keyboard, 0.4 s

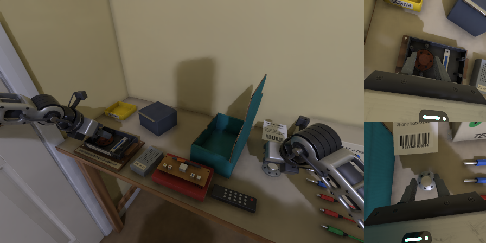R 284 406 347, 13 86 50, 97 0 -24, 42. L -288 394 467, 23 82 53, 91 0 -41, 42. Base. Head 26 36. Camera 445, 0 59 81, 100 0 0

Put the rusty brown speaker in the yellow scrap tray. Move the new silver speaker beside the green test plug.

R> d1 f13 L> f11 w1
